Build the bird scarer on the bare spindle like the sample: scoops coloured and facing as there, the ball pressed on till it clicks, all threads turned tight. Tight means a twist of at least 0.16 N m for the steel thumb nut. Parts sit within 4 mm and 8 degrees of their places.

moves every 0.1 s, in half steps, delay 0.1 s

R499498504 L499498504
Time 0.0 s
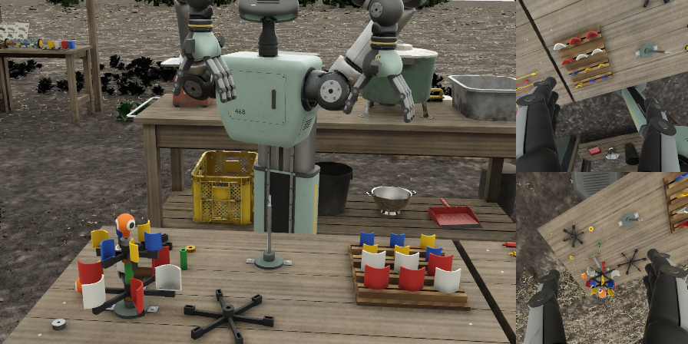C519 R464568600500600500589500455126t500425645i523574647m500574647r477574647e448505678 L571576584500600500410500545126t500576645i523426647m500426647r477426647e602507653

Li500498499r500498499
Li500490495r500490495
Li500486493r500486493
Li500480489r500480489
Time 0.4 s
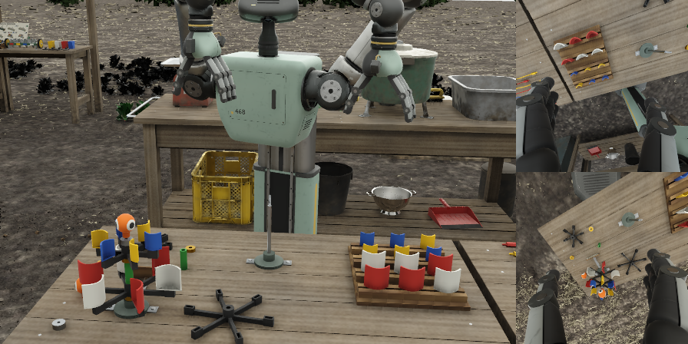C519 R465568601500600500589500455126t500425645i523574647m500574647r477574647e448505678 L571576584500600500410500545126t500576645i523421644m500426647r477421644e603507653

Li500485491r500485491
L499498502i500487491r500487491
Li500490492r500491492
hold
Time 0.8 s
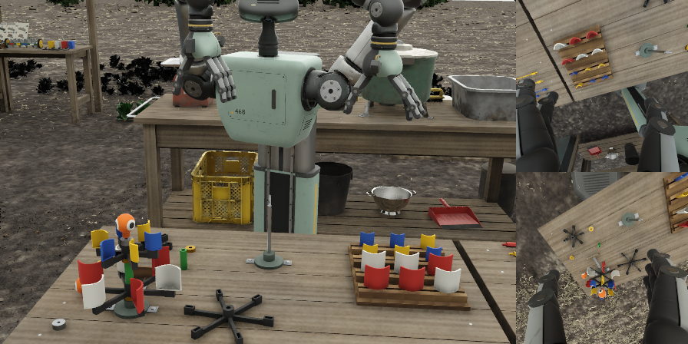C519 R464568601500600500589500455126t500425645i523574647m500574647r477574647e448505678 L571576584500600500410500545126t500576645i523403633m500426647r477403634e602507653

Lr500496497
R489504505500502500500 Lt500496500i500499499m500504500
R474512510500504500500 Lt500493500m500508500
R445524517500508500500 Lt500490500m500510500
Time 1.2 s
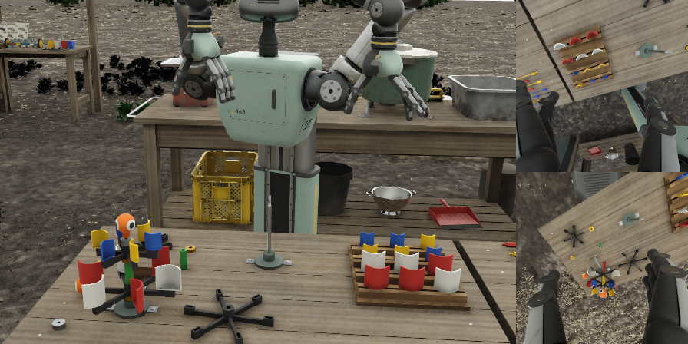C519 R463568601500600500589500454126t500425645i523574647m500574647r477574647e447505678 L571576584500600500410500545126t500574645i523397629m500428647r477397629e602507653

R414538526500512500500 Lt500489500m500510500
R392548531500514500500 Lt500490500m500510500
R385550533500514500500 Lt500492500m500511500
R383552536500516500500e413518529 Lt500494500m500511500
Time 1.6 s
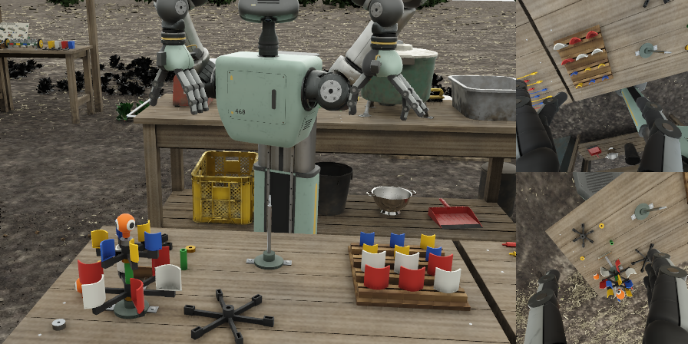C519 R444577605500600500584500446126t500425645i523574647m500574647r477574647e430506681 L571576584500600500410500545103t500562646i523398629m500441647r477397629e602507653

R385552535500516500500e421520530 Lt500494500m500511500
R385552533500516500500e427524529 Lt500494499m500511498
R387550533501516502500e434526524 Lt500493499m500511493
R385554533501516502500e438528523 Lt500492499m500511489
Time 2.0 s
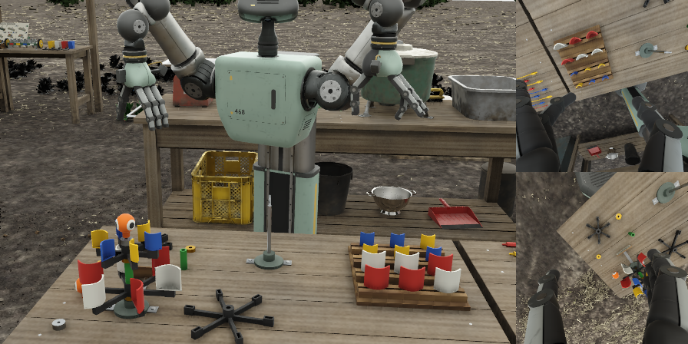C519 R419588612501600500577499436126t500425645i523574647m500574647r477574647e412511688 L571576584500600500410499544083t500555645i523398629m500455646r477397629e603507653

R383556534500518500500e442530524 Lt500492499m500511486
R389558532500516500500 Lt500491497m500510490
R399560531501514502500 Lt500491493m500504494
R422556524501510502500 Lt500490491m500504498
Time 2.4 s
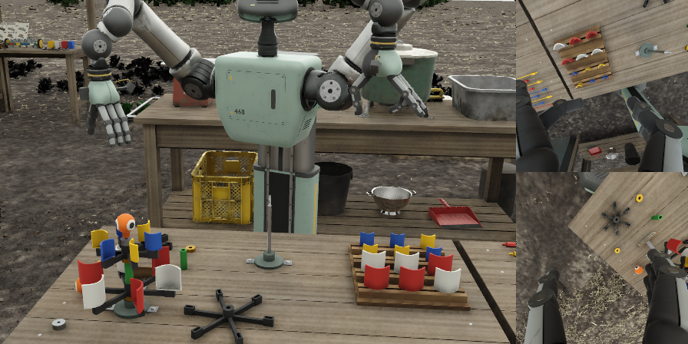C519 R395601618501600500569500427126t500425645i523574647m500574647r477574647e399517693 L571576584500600500410500545060t500546644i523398629m500469632r477397629e603507653

R457542515501506502500 Lt500490488m500504500
R481526508 Lt500490489
Lt500492494m500501500
R502498501498500501500 Lt500496501i500503502m500511495r500502501
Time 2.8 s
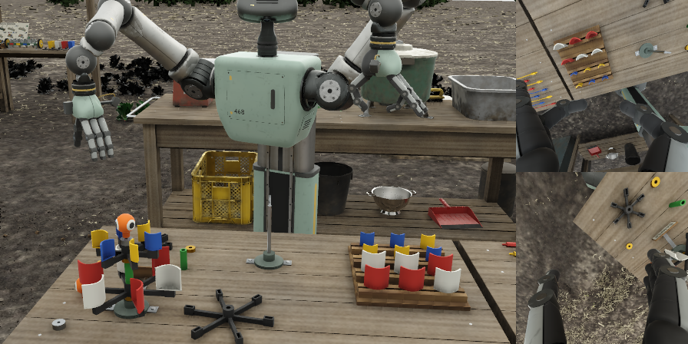C519 R386610621500600501566500425126t500425645i523574647m500574647r477574647e393523694 L571576584500600500410500545043t500533631i523398629m500473631r477397629e603507653

Lt500504502i500500499m500500499r500500499
Lt500502499i500499499
Lt500499498m500495502r500497497
Lt500497498
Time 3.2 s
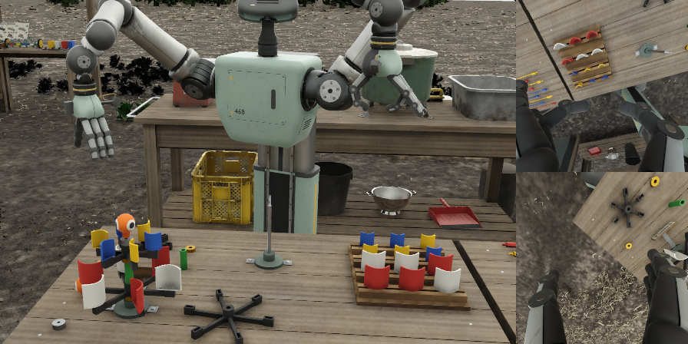C519 R386609621500600500566500425126t500425645i523574647m500574647r477574647e392523695 L571576584500600500410500545041t500533630i523398629m500474630r477401633e603507653

R499498504 L499498504
Lt500497499
Lr500498498
R501498504
Lt500499500
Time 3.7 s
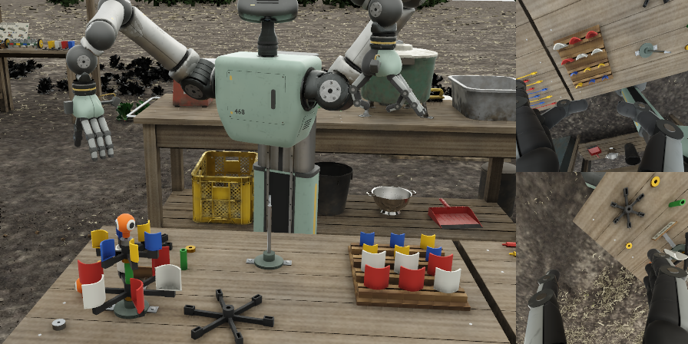C519 R386609621500600500566500425126t500425645i523574647m500574647r477574647e392523695 L571576585500600500410500545039t500529629i523397629m500473630r477402633e603507653

Lr500495496
L501498504
L501500504501498502500
L502504506500494506500
L504508505500492508500r500498498
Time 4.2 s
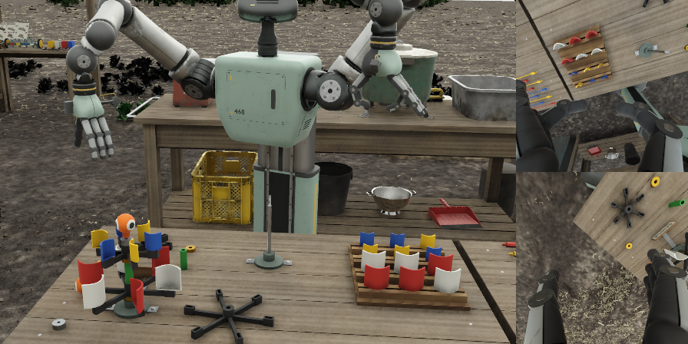C519 R386609621500600500566500425126t500425645i523574647m500574647r477574647e392523695 L571576585499600501410499544038t500529629i523397629m500473630r477399631e603507653

L504510507503490510500
L502512508504488511500
L500516508504486513500r500498498
L499520509505482517500
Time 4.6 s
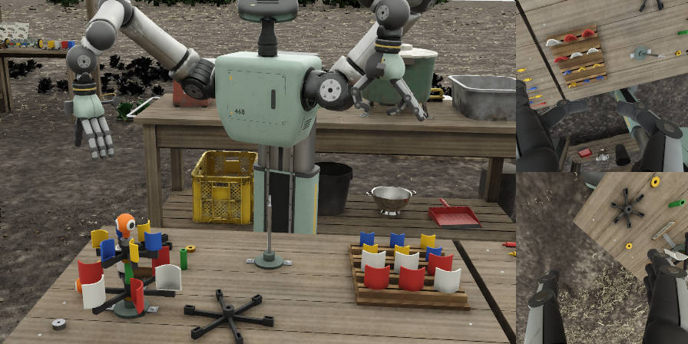C519 R386609621500600500566500425126t500425645i523574647m500574647r477574647e392523695 L571578586491600502407491536038t500529629i523397629m500473630r477399631e611513653

L495522510508480519500r500497497e540536494
L493524511508480520500e540538494
L489526512511480522500e544544493
L481528514513480523500e545554488
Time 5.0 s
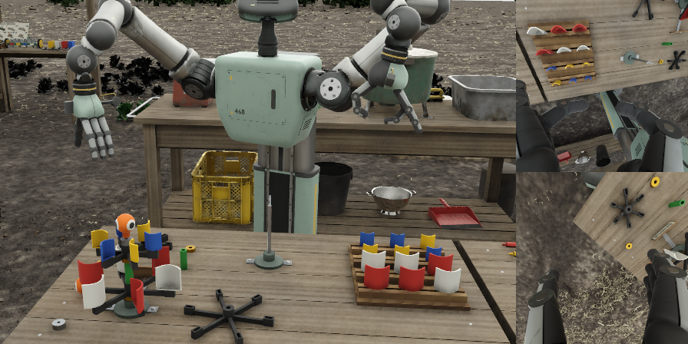C519 R386609621500600500566500425126t500425645i523574647m500574647r477574647e392523695 L569584587476597506405475521038t500529629i523397629m500473630r477399631e620522652

L475528514516480524500e545560484
L469528514518480524500e544566480
L461526516520480525500e542574474
L454526520523482526500e537580472
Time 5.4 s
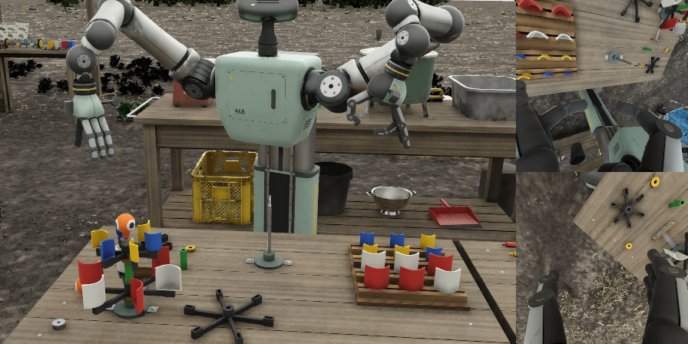C519 R386609621500600500566500425126t500425645i523574647m500574647r477574647e392523695 L564589590460591511409459505038t500529629i523397629m500473630r477399631e628532650

L444524523527486525500e534582467
L439518525529488525500e525584459
L430514526530490524500
L428510524532492522500
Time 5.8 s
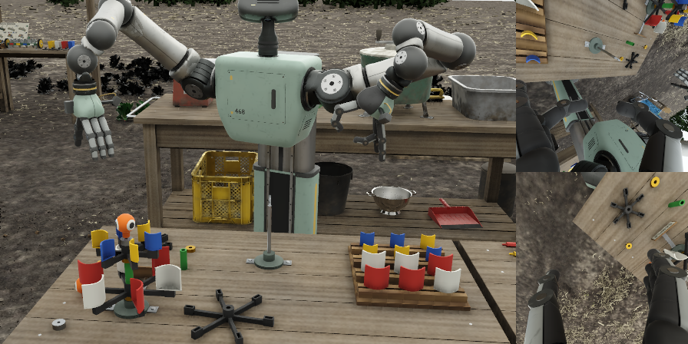C519 R386609621500600500566500425126t500425645i523574647m500574647r477574647e392523695 L552594594442578522419444486038t500529629i523397629m500473630r477399631e635550643

L426504525533494519500e499588444
L422500524534494517500e486592435
L420494518533496513500e476582430
L417492515535500510500e464576423
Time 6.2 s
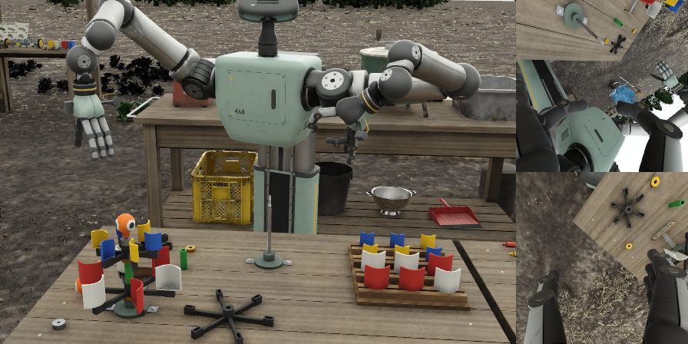C519 R386609621500600500566500425126t500425645i523574647m500574647r477574647e392523695 L536596599430562536428439467038t500529629i523397629m500473630r477399631e635569631

L416492511533502506500e452566419
L409488511532502503500e439558418
L406486514530504497500e429542417
L405488519529506491500e420524418
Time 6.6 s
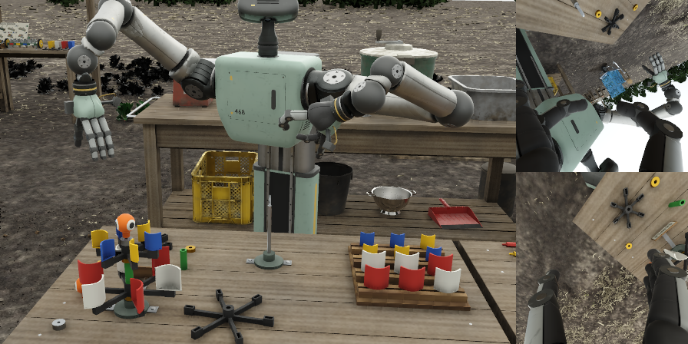C519 R386609621500600500566500425126t500425645i523574647m500574647r477574647e392523695 L518594601428548551431446453038t500529629i523397629m500473630r477399631e625583614

L403486526523508487500e413506422
L401488532519508481500e406494424
L399488539515508474500e395476430
L405492546511508469500e393460439
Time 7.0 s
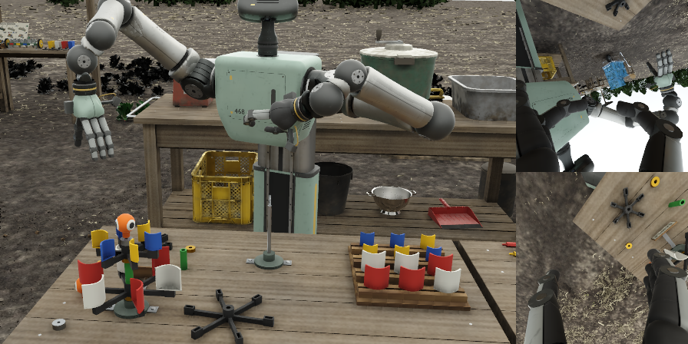C519 R386609621500600500566500425126t500425645i523574647m500574647r477574647e392523695 L497591606436544563423463448038t500529629i523397629m500473630r477399631e607585597

L412496548506506467500e394450449
L417500551502502466500e395444463
L425504550497500463500e401434472
L431510548493498463500e399424485
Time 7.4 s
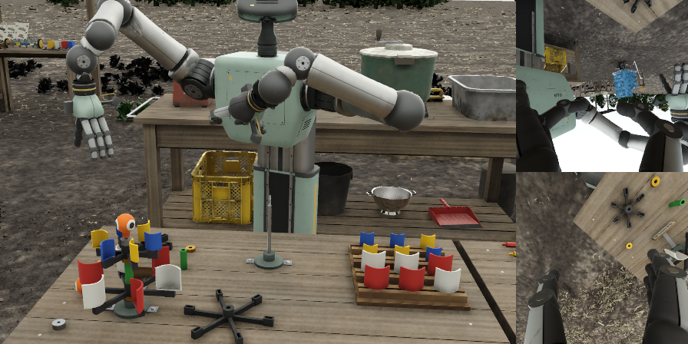C519 R386609621500600500566500425126t500425645i523574647m500574647r477574647e392523695 L477591615452554569414486450038t500529629i523397629m500473630r477399631e584575586

L440516543488496462500e405420496
L449520537484492461500e408418507
L457522530481488464500e415420518
L463524524477486465500e420418527
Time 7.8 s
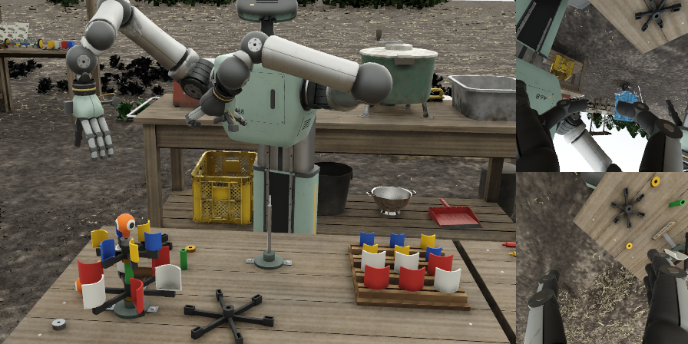C519 R386609621500600500566500425126t500425645i523574647m500574647r477574647e392523695 L463595624470573561416510447038t500529629i523397629m500473630r477399631e559553586

L469524514475484468500e425418536
L475524506474482470500e433426540
L480522498473482473500e436432545
L484520490472482477500e443438547
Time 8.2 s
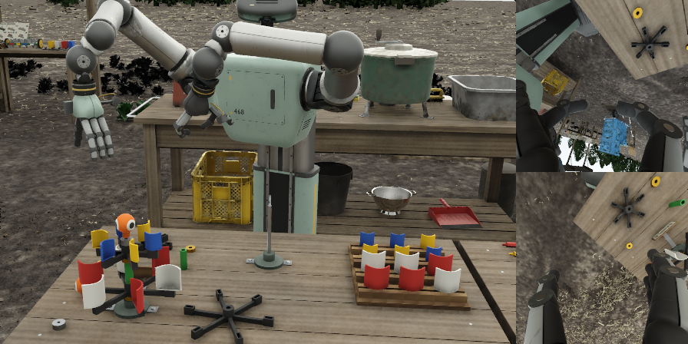C519 R386609621500600500566500425126t500425645i523574647m500574647r477574647e392523695 L457601626482587546425518436038t500529629i523397629m500473630r477399631e547541592

L487516485473480479500e450444549
L492512481474480483500e456450547
L494508479474482485500e460456546
L495506478476484489500e464462545
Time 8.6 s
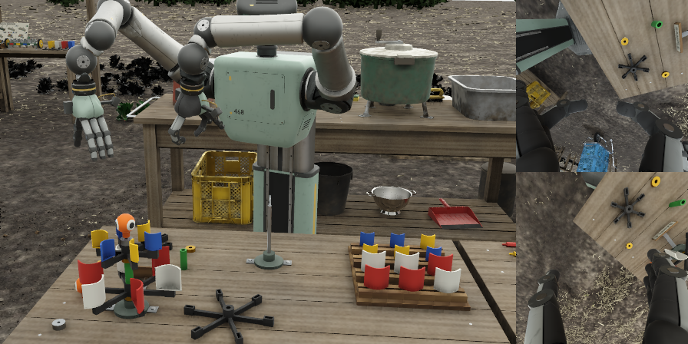C519 R386609621500600500566500425126t500425645i523574647m500574647r477574647e392523695 L453605622492596525439515422038t500529629i523397629m500473630r477399631e536528602

L498504480478484490500e471470540
L500500479481486491500e474474537
L500498481484488495500e478480532
L504498484486490496500e484484524
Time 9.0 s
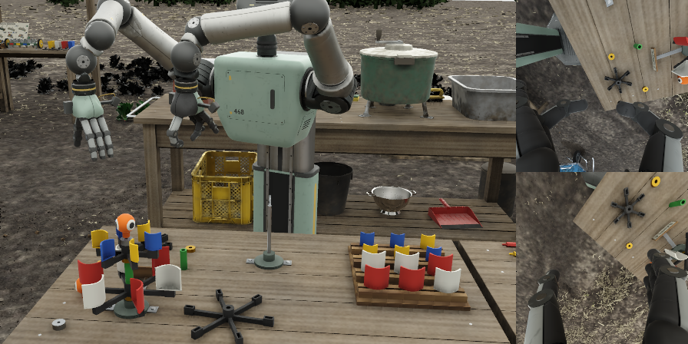C519 R386609621500600500566500425126t500425645i523574647m500574647r477574647e392523695 L452605616498600507450506413038t500529629i523397629m500473630r477399631e529520613

L503498489489492497500e487490519
L502496493493496498500e490494514
L503498497496498499500
hold
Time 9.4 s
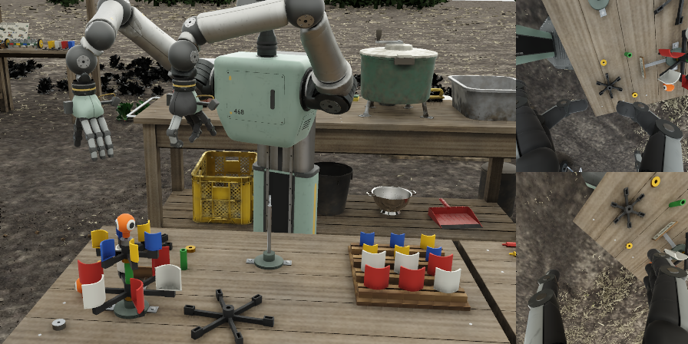C519 R386609621500600500566500425126t500425645i523574647m500574647r477574647e392523695 L452605614500600501455501411038t500529629i523397629m500473630r477399631e528518615

L504500501500500500500
hold
L502498501
L503504503
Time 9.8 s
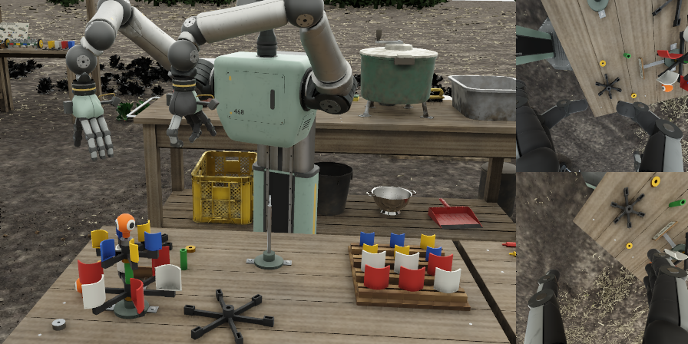C519 R386609621500600500566500425126t500425645i523574647m500574647r477574647e392523695 L452605613500600500455500411038t500529629i523397629m500473630r477399631e528518616

L503518503
L502542501
L504572501
L504598501
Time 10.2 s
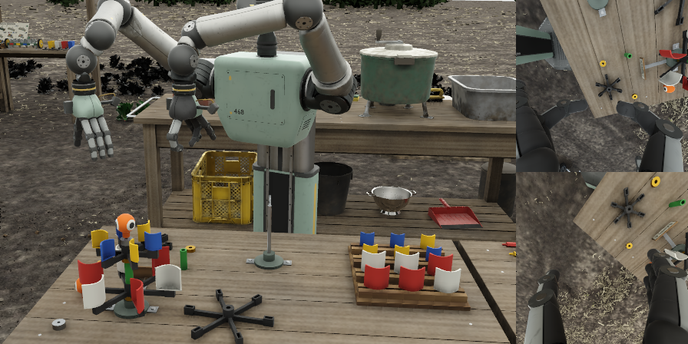C519 R386609621500600500566500425126t500425645i523574647m500574647r477574647e392523695 L452612614500600500455500411038t500529629i523397629m500473630r477399631e526522612

L505614503501500502500
L503618503e471560467
L505620503e468562472
L503620503e465568473
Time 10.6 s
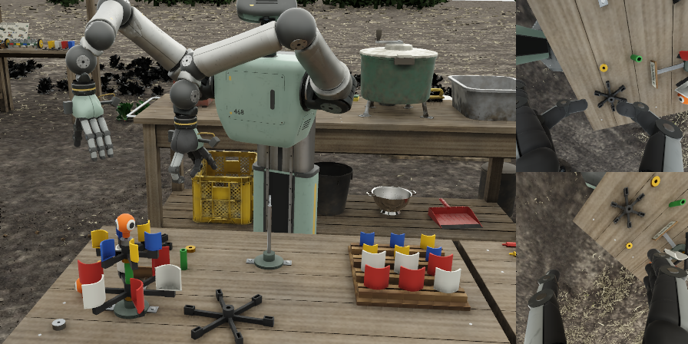C519 R386609621500600500566500425126t500425645i523574647m500574647r477574647e392523695 L452633613500600500455500411038t500529629i523397629m500473630r477399631e522532606

L504620505e465574475
L503614503e467572481
L505610503e472572484
L504588501e476560491
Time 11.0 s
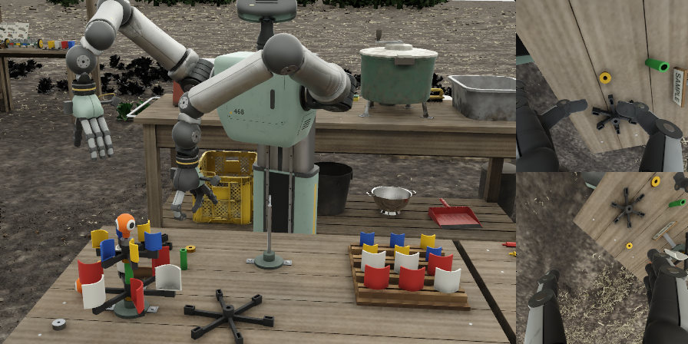C519 R386609621500600500566500425126t500425645i523574647m500574647r477574647e392523695 L452663614500600500455500411038t500529629i523397629m500473630r477399631e512551600

L504562501
L502532501
L502510501
L502502501
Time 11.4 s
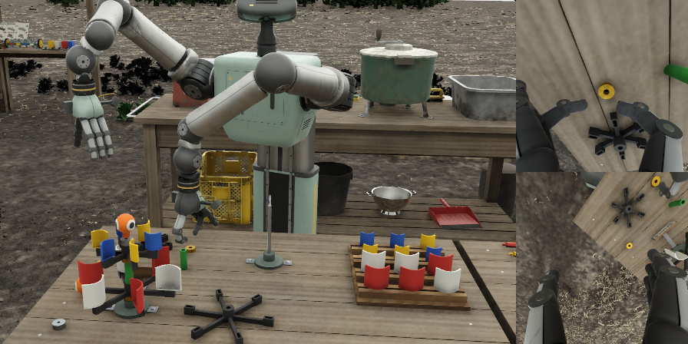C519 R386609621500600500566500425126t500425645i523574647m500574647r477574647e392523695 L453675614500600500454500411038t500529629i523397629m500473630r477399631e510557600

hold
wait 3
L504496501
hold
L504498499
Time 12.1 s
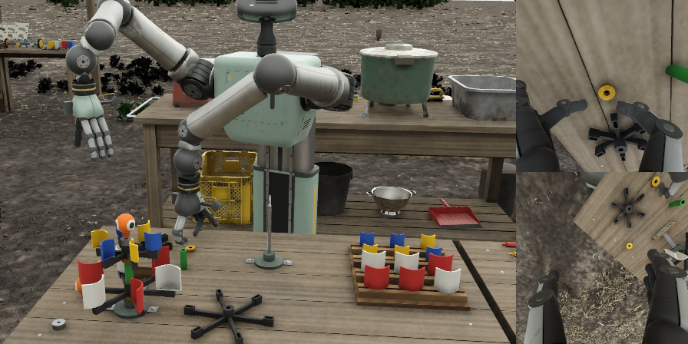C519 R386609621500600500566500425126t500425645i523574647m500574647r477574647e392523695 L453675614500600500454500411038t500529629i523397629m500473630r477399631e510557600

hold
hold
hold
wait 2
L506514498
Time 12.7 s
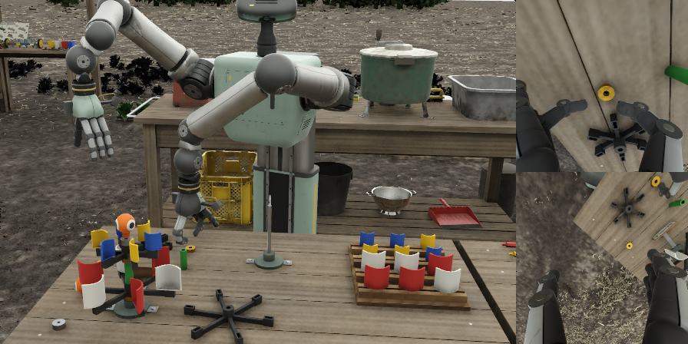C519 R386609621500600500566500425126t500425645i523574647m500574647r477574647e392523695 L453675613500600500455500411038t500529629i523397629m500473630r477399631e510557600

L508530493501498502500
L506536494
L505530496t500498500m500501500r500498498
L504520501t500495500m500505500
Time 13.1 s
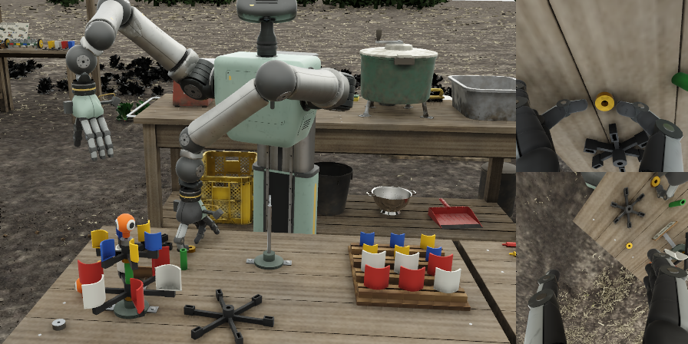C519 R386609621500600500566500425126t500425645i523574647m500574647r477574647e392523695 L454681612500600500455500411038t500529629i523397629m500473630r477399631e510561598

L502508501
Lm500505500
Lt500497500m500505500
Lm500504500
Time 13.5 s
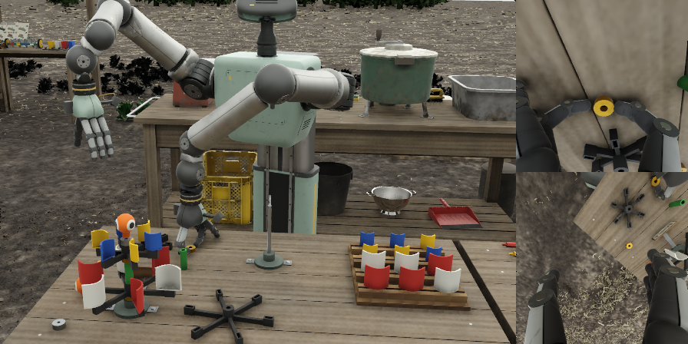C519 R386609621500600500566500425126t500425645i523574647m500574647r477574647e392523695 L454683612499600500455500411029t500525629i523397629m500478630r477400631e510563598

Lt500497500m500504500
Lt500497500m500504500
Lt500496500m500504500
Lt500500499i500501501m500502500
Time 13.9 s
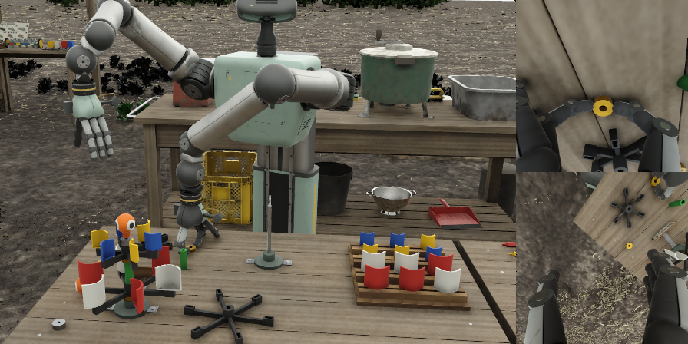C519 R386609621500600500566500425126t500425645i523574647m500574647r477574647e392523695 L454683612499600500455500411024t500523629i523397629m500482630r477400631e510563598

L502498501t500498499i500504504m500504498r500501500
L502488501t500497498i500506505m500506497r500504503
L506470500i500506505r500507505
L525446492500498500500t500495498i500506505m500507497r500506504
L548428485500496500500i500506505r500503502e552442486
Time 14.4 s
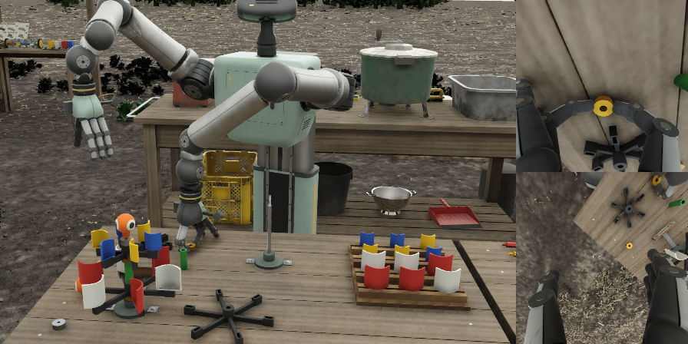C519 R385609621500600500566500425126t500425645i523574647m500574647r477574647e392523695 L454680612500600500455500411022t500523628i523402633m500483630r477407637e511561598

L569414479500494500500i500507505e572432484
L578410474500492500500i500507505r500499499e588430486
L584410472500492500500t500496499
L584410472500494500500i500504503
